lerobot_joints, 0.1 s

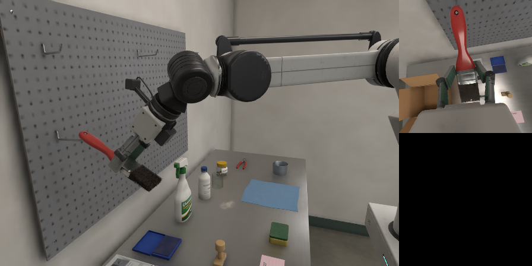R joints -38 35 93 -28 58 -134, 804 473 1286, 66 0 -75, 0 -100 0, 50. Torso joints 353. Camera 448 927 1500, 34 -90 -26, -94 -35 -1
{"j1.pos": -37.7, "j2.pos": 35.4, "j3.pos": 92.6, "j4.pos": -28.3, "j5.pos": 58.4, "j6.pos": -134.3, "grip.pos": 40, "t1.pos": 352.7}

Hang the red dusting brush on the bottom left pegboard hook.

{"j1.pos": -38.2, "j2.pos": 34.9, "j3.pos": 97.5, "j4.pos": -33.6, "j5.pos": 55.1, "j6.pos": -131.2, "grip.pos": 32, "t1.pos": 352.7}
